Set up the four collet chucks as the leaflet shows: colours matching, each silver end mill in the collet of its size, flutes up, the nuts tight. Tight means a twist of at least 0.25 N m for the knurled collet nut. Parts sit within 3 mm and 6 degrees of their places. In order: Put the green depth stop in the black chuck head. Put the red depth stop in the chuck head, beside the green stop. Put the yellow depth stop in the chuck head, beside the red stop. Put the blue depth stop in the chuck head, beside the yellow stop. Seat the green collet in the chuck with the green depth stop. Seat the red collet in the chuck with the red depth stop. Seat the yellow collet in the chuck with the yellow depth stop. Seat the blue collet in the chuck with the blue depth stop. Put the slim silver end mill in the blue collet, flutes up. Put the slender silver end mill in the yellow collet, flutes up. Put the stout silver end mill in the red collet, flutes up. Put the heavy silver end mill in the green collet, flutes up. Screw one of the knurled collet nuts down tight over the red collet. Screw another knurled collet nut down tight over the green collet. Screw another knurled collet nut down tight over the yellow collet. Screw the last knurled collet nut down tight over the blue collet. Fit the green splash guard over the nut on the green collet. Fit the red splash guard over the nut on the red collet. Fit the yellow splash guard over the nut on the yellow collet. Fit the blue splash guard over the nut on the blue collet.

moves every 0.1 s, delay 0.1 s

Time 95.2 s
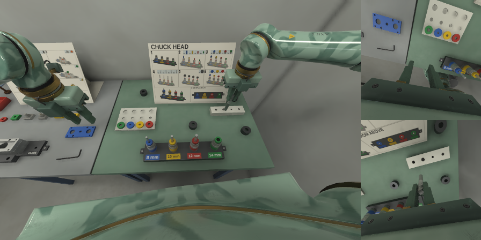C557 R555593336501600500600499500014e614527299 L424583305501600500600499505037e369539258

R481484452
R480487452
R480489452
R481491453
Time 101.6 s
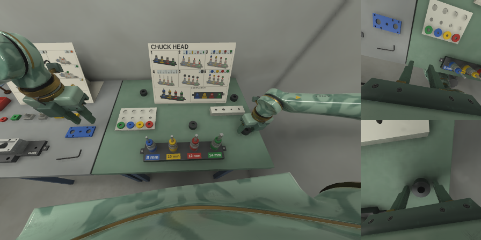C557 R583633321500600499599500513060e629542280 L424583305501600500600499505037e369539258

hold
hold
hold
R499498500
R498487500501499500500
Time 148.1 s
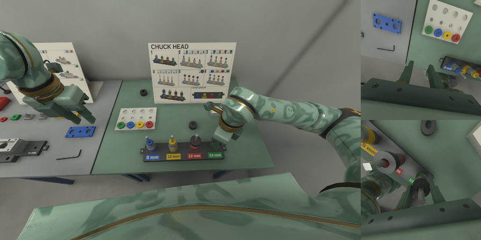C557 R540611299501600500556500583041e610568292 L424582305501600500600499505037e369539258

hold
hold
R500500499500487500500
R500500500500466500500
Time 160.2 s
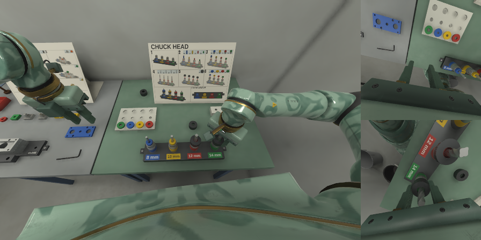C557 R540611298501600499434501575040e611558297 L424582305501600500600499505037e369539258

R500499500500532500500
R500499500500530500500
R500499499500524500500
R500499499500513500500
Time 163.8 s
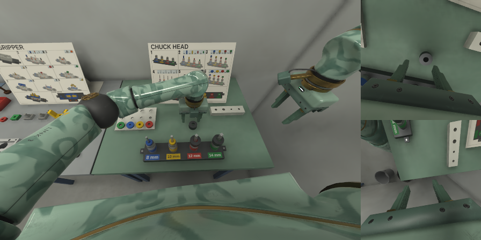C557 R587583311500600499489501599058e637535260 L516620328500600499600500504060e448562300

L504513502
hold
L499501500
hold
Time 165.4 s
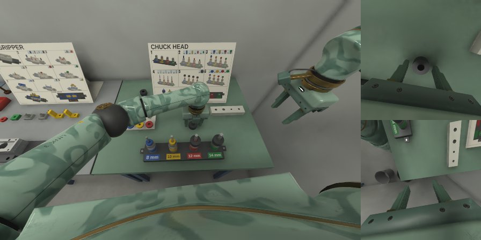C557 R587583311500600499489501599058e637535260 L518631329500600500600500504060e454568296

L500502500
hold
L499500499500500500471
hold
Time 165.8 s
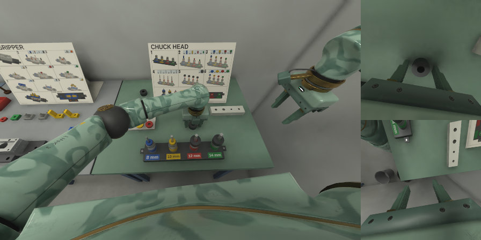C557 R587583311500600499489501599058e637535260 L518632329501600500600499504057e454569296

L500499500
hold
L500497500
L499485499
L498471497
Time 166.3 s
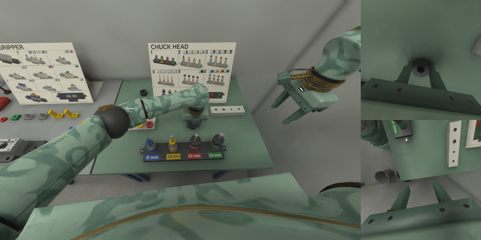C557 R587583311500600499489501599058e637535260 L518632329500600500600500504042e454569296

L493459492
L488452487
L481452481
L477456476e468477508
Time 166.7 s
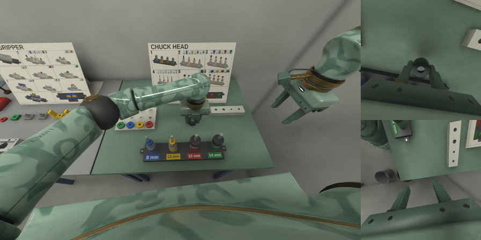C557 R587583311500600499489501599058e637535260 L515616326501600501600499504042e447561300

L473460471
L470464468
L469470467
L470477468
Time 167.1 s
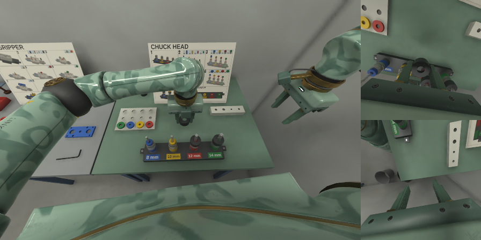C557 R587583311500600499489501599058e637535260 L504599315501600501600499504042e432551303

L477486475
L484493483
L492498492499500500500
hold
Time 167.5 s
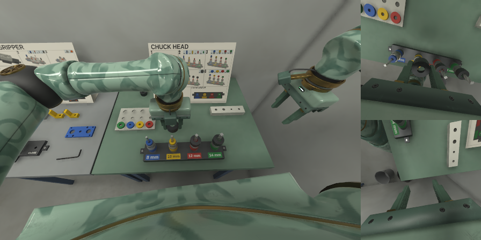C557 R587583311500600499489501599058e637535260 L494592304500600501600500504042e422544302

hold
hold
L501502489e501505499
L501506480
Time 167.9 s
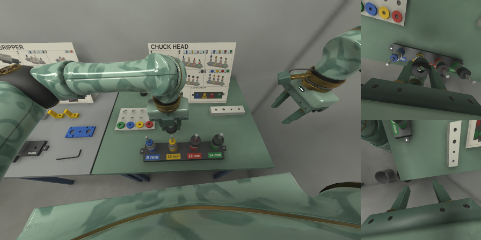C557 R587583311500600499489501599058e637535260 L494592304501600500600499504042e421544302

L501513483
L500519491
L500520497
L500518499
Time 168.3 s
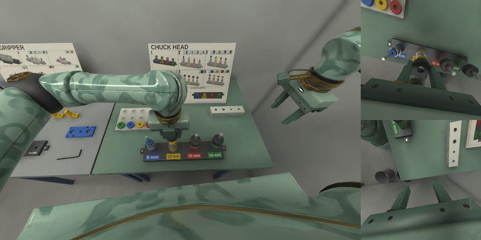C557 R587584311500600499489501599058e637535260 L494598298501600500600499504042e421549301

L500520499e500519496
L499521499e500522494
L499517500
L500510500
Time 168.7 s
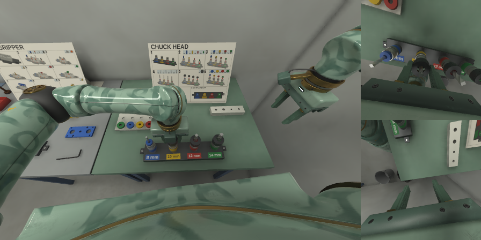C557 R587583311500600499489501599058e637535260 L494607298501600500600499504042e421556299

L500505499
hold
hold
L499502499500524500500
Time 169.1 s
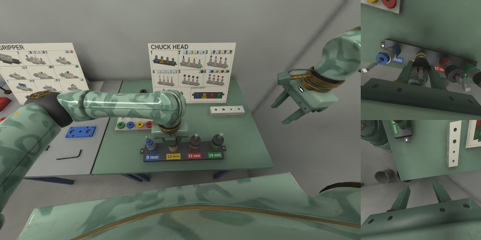C557 R587583311500600499489501599058e637535260 L494609298501600500600499504042e421559298

L499502499500547500500e501514495
L499502499500555500500
L499502499500556500500e502517494
L500502499500556500500
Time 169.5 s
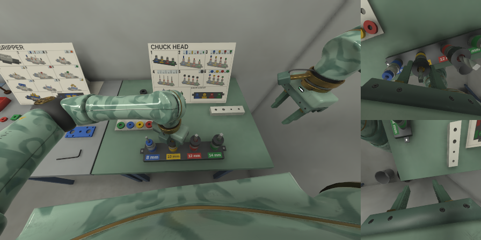C557 R587583311500600499489501599058e637535260 L494609298501600500582499443042e421562297

L500502499500557500500e503518492
L500502499500558500500
L500502499500557500500e504519491
L500502499500557500500
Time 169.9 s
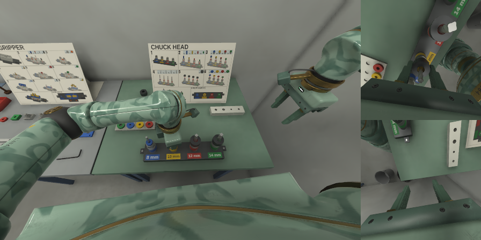C557 R587583311500600499489501599058e637535260 L494610298501600500512500401042e422569295

L500502499500556500500e505518491
L500501499500556500500e503512494
L500501499500557500500e501504498
L500501499500557500500
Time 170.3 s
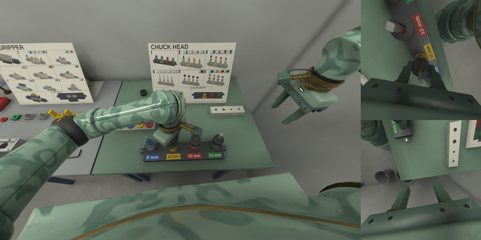C557 R587583311500600499489501599058e637535260 L494609298500600500435500424042e424575292

L500501499500557500500e500502499
L499501499500557500500e498499500
L499501499500557500500e499500500
L499501499500556500500e499501499
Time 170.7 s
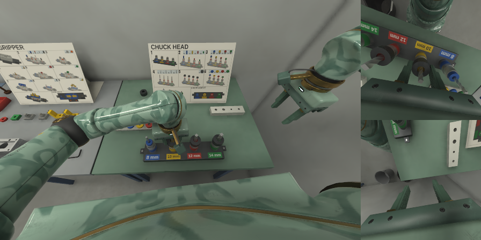C557 R587583311500600499489501599058e637535260 L494610298500600500400500498042e424575292

L499501499500556500500e499501499
L499501499500556500500e500502499
L499501499500556500500e499502499
L499501499500557500500e499501499
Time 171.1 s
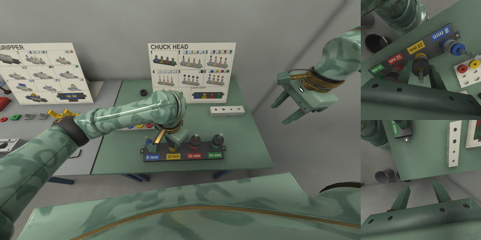C557 R587583311500600499489501599058e637535260 L494609298500600500431500572042e424575291

L499501499500558500500e500501499
L499501499500558500500e500502499
L499501499500556500500
L499501499500556500500
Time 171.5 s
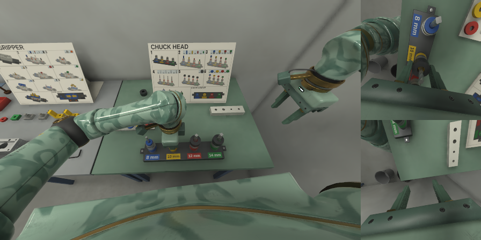C557 R587583311500600499489501599058e637535260 L494610298501600500508500600042e424575291

L499501499500553500500
L499501499500533500500
L499501499500513500500
hold
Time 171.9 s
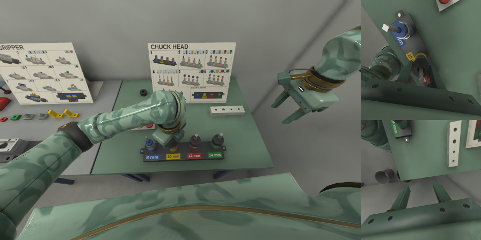C557 R587583311500600499489501599058e637535260 L494610298501600500563499578042e425579289

hold
L499501499500500500510
hold
hold
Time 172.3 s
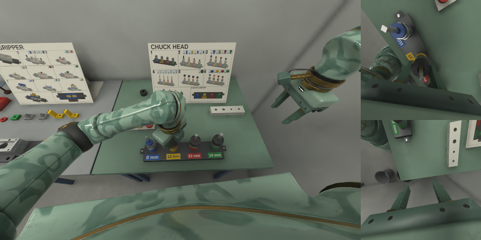C557 R587583311500600499489501599058e637535260 L494610298501600500564499577052e426579289

hold
L501499499500496500500
L500499499500477500500e499496503
L500500500500457500500
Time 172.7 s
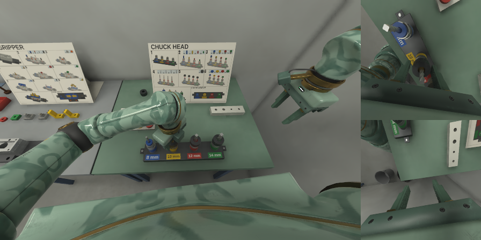C557 R587583311500600499489501599058e637535260 L494610298501600500559499581052e426579289

L500500500500447500500
L500499500500446500500e495485508
L500499500500446500500
L499500500500447500500
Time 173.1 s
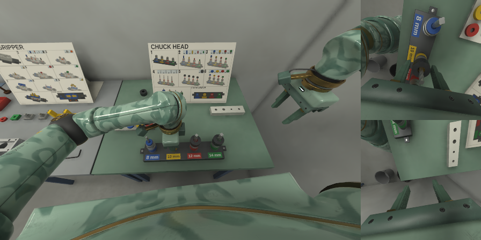C557 R587583311500600499489501599058e637535260 L494610298500600500486500599052e424574292

L499499500500446499500e495486506
L500499500500446499500
L500499499500446500500
L500500500500446500500e498486505
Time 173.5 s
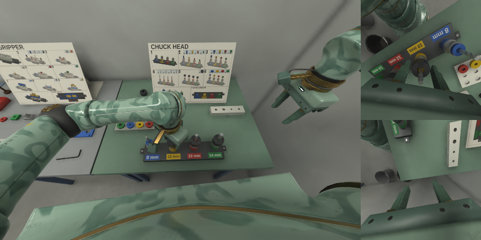C557 R587583311500600499489501599058e637535260 L494610298501600500418500558052e422567295

L500500500500446500500
L500499499500445500500
L500499500500445500500e499487505
L500499500500446500500
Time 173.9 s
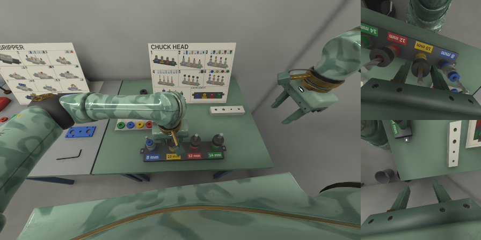C557 R587583311500600499489501599058e637535260 L494610298500600501402500479052e421560298

L500500500500447500500
L500499500500446499500
L500499499500446499500e499488503
L499499499499445500500
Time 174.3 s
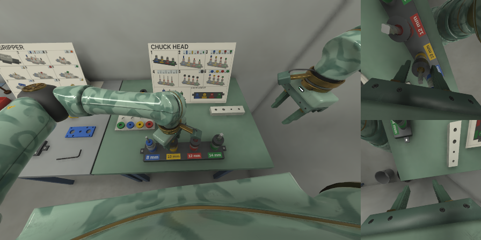C557 R587583311500600499489501599058e637535260 L494610298501600501447501415052e421554300

L500500500499446500500
L500499500500445500500e501487503
L500499500500446500500
L500500499500447500500
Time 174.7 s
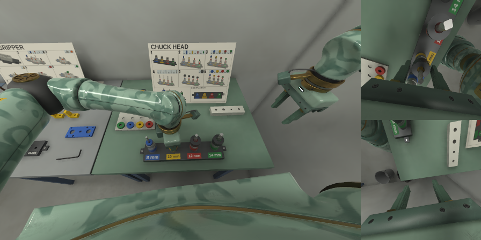C557 R587583311500600499489501599058e637535260 L494610298500600500526500403052e421548301

L500500500500446500500
L500499500500449499500e501491501
L500499500500468499500
L500499499500488500500
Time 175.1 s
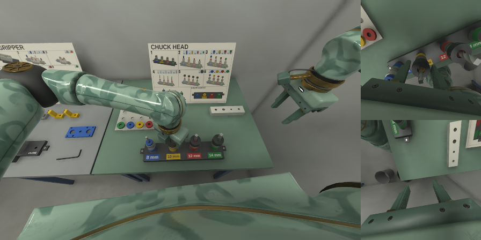C557 R587584311500600499489501599058e637535260 L494610298501600501585500447052e422543302

hold
hold
L500500500500501500480
hold
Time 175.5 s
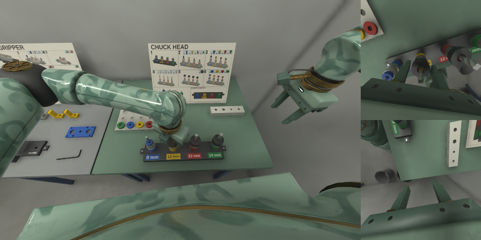C557 R587584311500600499489501599058e637535260 L494610298500600501587500451052e422542302

hold
hold
L499499500500503500500
L499499500500521500500
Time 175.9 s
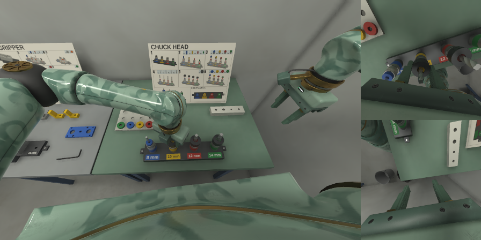C557 R587584311500600499489501599058e637535260 L494610298500600501586500450040e423543302

L499499499500541500500
L499499499500551500500
L499499499500552500500e498515497
L499499499500552500500
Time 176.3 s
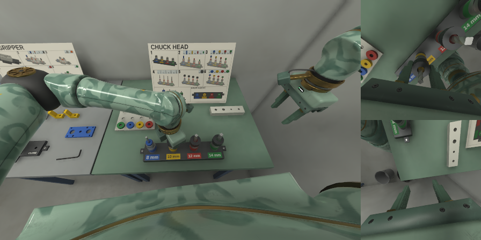C557 R587584311500600499489501599058e637535260 L494610298501600501543500410040e422545302

L499499499500551500500
L499499499500553501500
L499499500500552501500e500514497
L499499500500551500500
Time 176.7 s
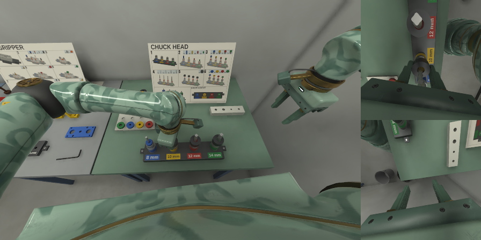C557 R587583311500600499489501599058e637535260 L494610298501600500467501406040e421551300

L499499500500551500500
L499499499500553501500e501513496
L499499499500552501500
L499499499500552500500
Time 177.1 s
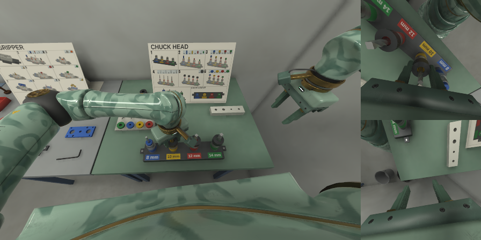C557 R587583311500600499489501599058e637535260 L494610298501600500410501456040e421558299

L499499499500552500500e502513496
L499499499500552501500
R499499499 L499499499500553500500
L499499499500553500500e503514494
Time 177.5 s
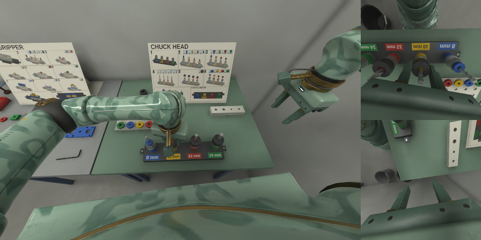C557 R587583311500600499489501599058e637535260 L494610298501600500405501531040e421563297

L499499499501552500500
L500499499501552500500e504515493
L500499499500552500500
L500499499500552500500
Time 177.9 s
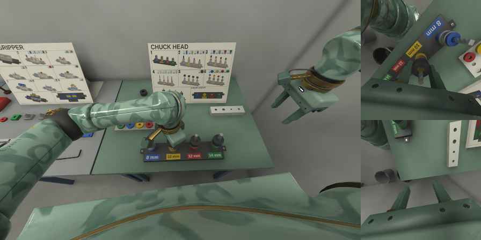C557 R587583311500600499489501599058e637535260 L494610298501600500455500589040e422570294

L500499499500551500500e505515493
L500499499500552500500
L500499499500552500500
L500499499500553500500e506514491
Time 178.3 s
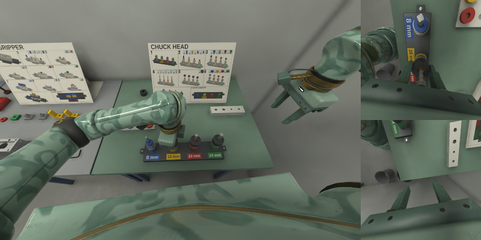C557 R587583311500600499489501599058e637535260 L494610298500600500530500595040e424576291

L500499499500548500500
L500499499500530500500
hold
hold
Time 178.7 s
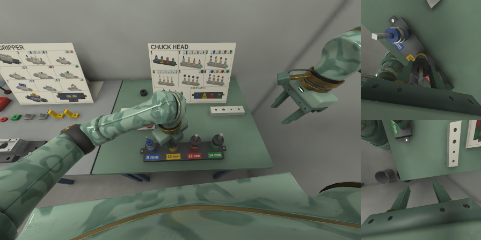C557 R587584311500600499489501599058e637535260 L494610298500600500576500565040e427581288

hold
L500499498500500500500
L500499499500500500511
hold
L499499499
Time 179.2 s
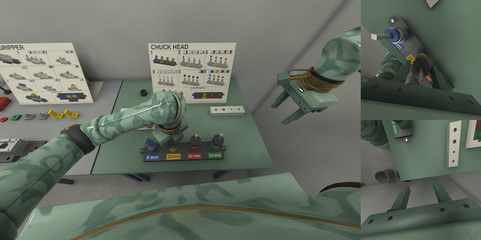C557 R587584311500600499489501599058e637535260 L494610298500600500576500564051e427581288

hold
L500500500500496500500
L500500500500478500500
L500499499500459500500e495491506
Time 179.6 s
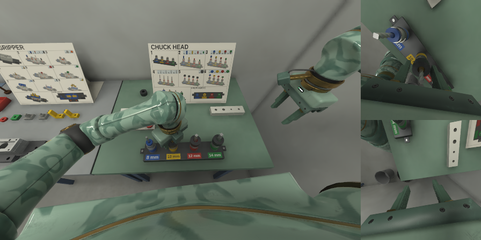C557 R587584311500600499489501599058e637535260 L494610298500600500572500569051e426581288

L500499500500450500500
L500500500500447500500
L500499500500447500500e494486508
L499499500500448500500
